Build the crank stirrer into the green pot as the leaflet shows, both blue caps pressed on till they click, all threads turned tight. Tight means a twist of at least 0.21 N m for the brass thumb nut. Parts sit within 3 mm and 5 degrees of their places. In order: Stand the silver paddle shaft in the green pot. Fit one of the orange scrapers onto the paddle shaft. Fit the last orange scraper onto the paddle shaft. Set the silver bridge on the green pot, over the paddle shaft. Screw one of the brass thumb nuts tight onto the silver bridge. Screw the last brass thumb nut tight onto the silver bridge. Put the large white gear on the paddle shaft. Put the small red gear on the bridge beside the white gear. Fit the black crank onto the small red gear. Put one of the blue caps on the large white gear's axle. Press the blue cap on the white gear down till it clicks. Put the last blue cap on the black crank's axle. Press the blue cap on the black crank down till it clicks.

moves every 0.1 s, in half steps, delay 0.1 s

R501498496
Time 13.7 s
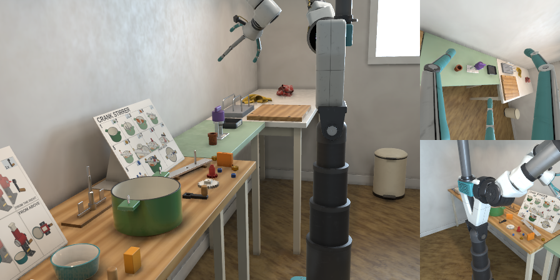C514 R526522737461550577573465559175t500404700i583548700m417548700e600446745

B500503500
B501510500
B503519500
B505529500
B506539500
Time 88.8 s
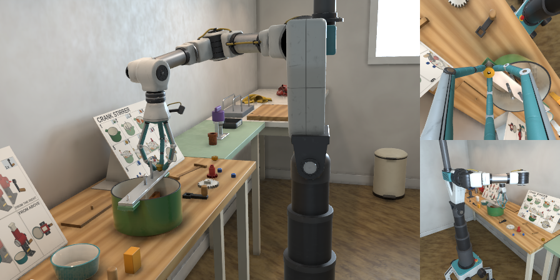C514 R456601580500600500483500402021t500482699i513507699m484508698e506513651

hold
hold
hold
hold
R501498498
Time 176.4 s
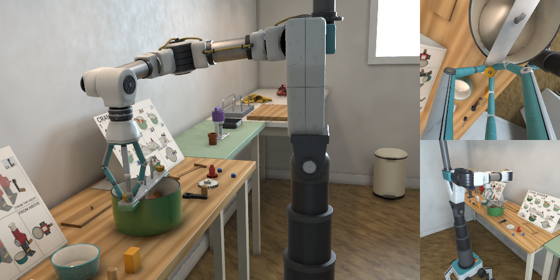C514 R441602521500600500596500471020t500483699i516504698m489511698e476519603

R501498496500526500500t501528489i460491483m524467483
R501498496500526500500
R501498496500496500500t501528489i460492482m523464482
Rt501528489i459493482m523463482
hold
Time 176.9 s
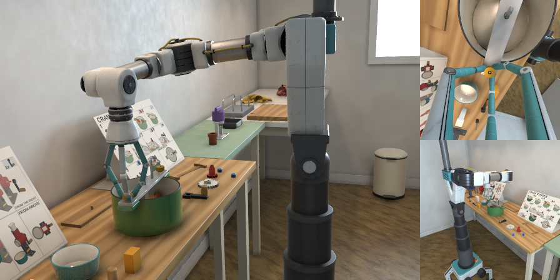C514 R441602521500600500589500454020t500483698i516503698m489512698e476519603

R501498496t501528489i459494483m522462482
hold
R501498496500502500500t501528489i459495483m522461481
R501498496500512500500
R501498496500522500500t501528489i459496483m523460481
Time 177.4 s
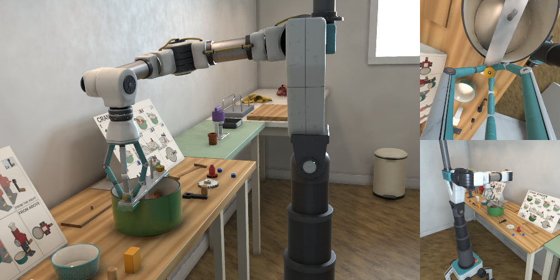C514 R441602522500600500592500460020t500483698i515504698m488511698e476519603

R499498496500528500500
R499498496502530501500
Rt501529489i461496484
hold
hold
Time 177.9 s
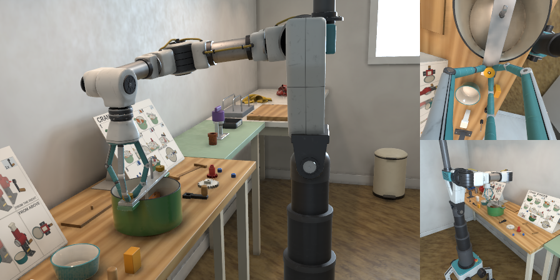C514 R441602522500600500584500447020t500483698i514506698m487510698e476520603

R499498496500504500500
Rt501529489i460496483
Rt501529489
Rt501520493i472495489m517471488
R499496496t500506499i492499498m505491498
Rt500499500i501500500m499500500
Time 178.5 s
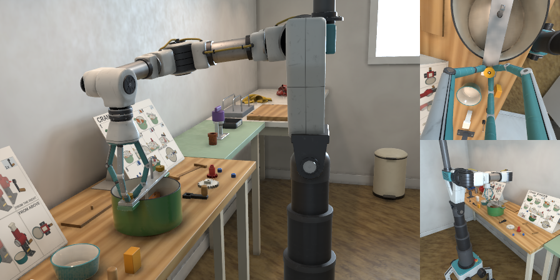C514 R441602521500600500583500445020t500482698i514506698m487510699e476520603

R499492497t500499500m498500500
R501488498t500499500i500502500m497500500
R503482499t500498500i500502500m498500500
R503478499t500494500i505505500m493503500
R503482499t500493500i507506500m493502500
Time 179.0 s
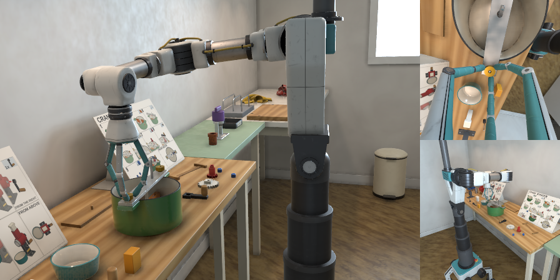C514 R441601521500600500583500444027t500480699i517508699m485512699e476519603

R501488498t500496500i505505500m494501500
hold
Rm498500500
Rt500499500
hold
R503494497t500495500i504502500m496502500
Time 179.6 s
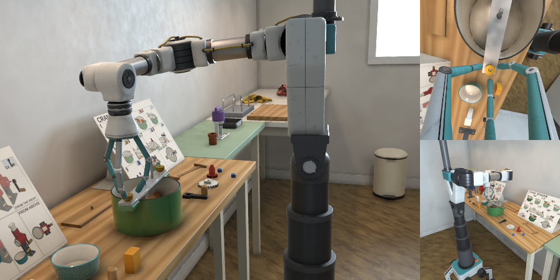C514 R441599521500600500583500444042t500473699i523514699m476514699e476518603

R503474499t500490500i509505500m492505500
R504446501t500486500i513507500m488507500
R508410514t500484500i514508500m486508500
R517386530t500485500i514508500m486508500
R532388558
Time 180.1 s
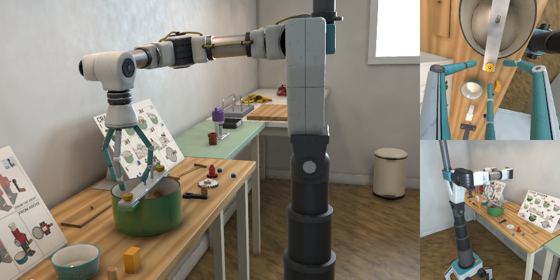C514 R441592522500600500583500444072t500457699i536521699m464521699e476514604

R545406587
R557446612500498500500
R563484625
R565520630
R565542630501498498500
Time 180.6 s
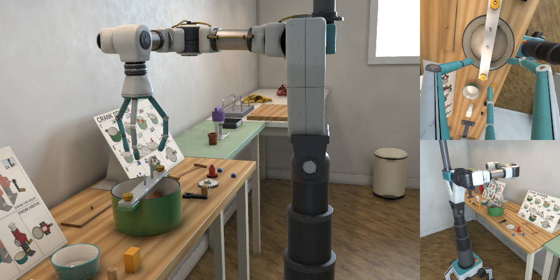C514 R451577541499600499583500445092t500448699i545526699m455526699e483507622

R564554628
R565556626
R565558626503498499500
R565558626e612522607
R567560627e620516602
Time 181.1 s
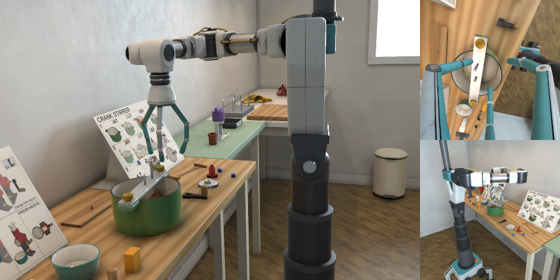C514 R462586565499600499584500445092t500448699i546526699m455526699e500512645

R566558628500498500500
R564558628
R564558628501498498500
R564558628
R565560626503498499500
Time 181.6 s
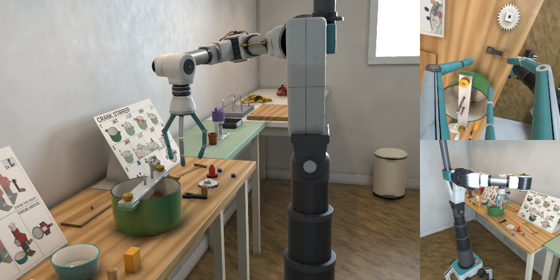C514 R475598590499600499584500446092t500448699i546526699m455526699e525516663

R565558626
R564558623502498501500
R558562615
R551566600500498500500
R537564569
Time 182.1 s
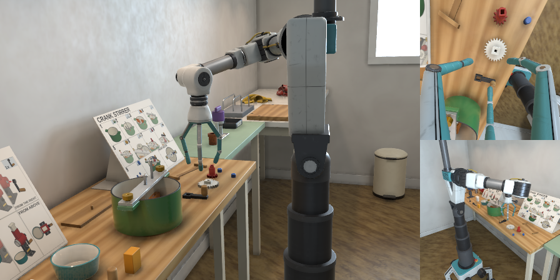C514 R487611615500600500585500447092t500448699i546526699m455526699e552517672

R522554540
R509534516
hold
hold
hold
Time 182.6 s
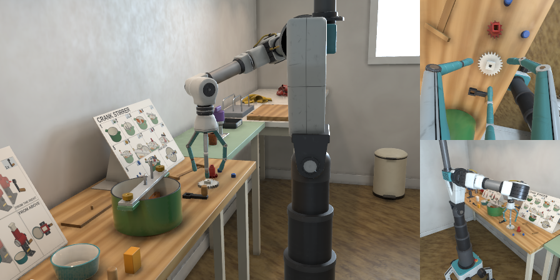C514 R492621625500600499585500448092t500448699i546526699m455526699e560518673

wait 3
R503514499
R503530499502498501500e496500501
R504548499
R503554499
R503548499
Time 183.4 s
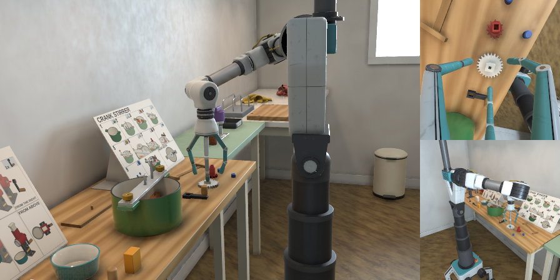C514 R492625625500600500586500449092t500448699i546526699m455526699e559519673

R503538497500498500500
R501524498
R501512498
hold
hold
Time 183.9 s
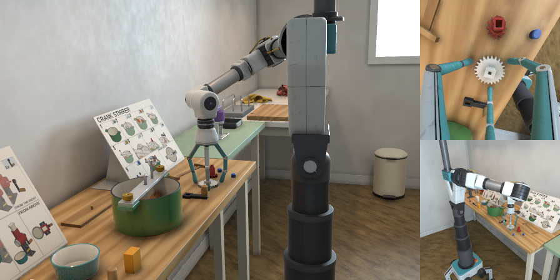C514 R492632625500600500586500449092t500448699i546526699m455526699e557521672

Ri500500501
Rm500500501
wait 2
Rt500505500i496497500m504497500
hold
Rt500505501
Rt500505500i495498500m504498500
Rt500505500m504498500
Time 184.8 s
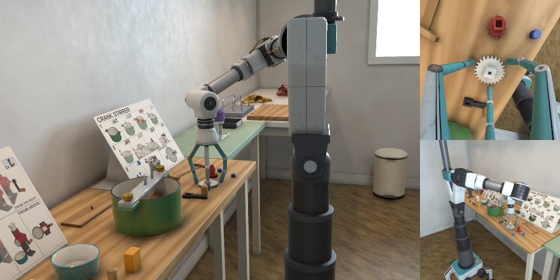C514 R492632625500600500586500449085t500453699i544525699m457524699e557521672

Rt500505500i495498500m504498500
Rt500505500i496498500m504498500
Rt500505500i496497500m504498500
Rt500505500i496497500m504498500
Rt500501500i496497500m504498500
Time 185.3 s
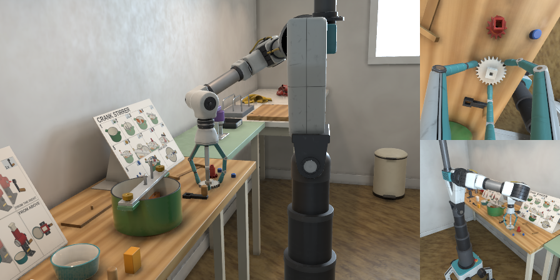C514 R492632625500600500586500449075t500460699i540523699m461523699e557521672

Rt500501500i499499500m501499500
Rt500508499i490494499m510494499
Rt500516497i480489497m520488497
Rt500521495i474485494m526485494
hold
Rt500521495i474484494m526484494
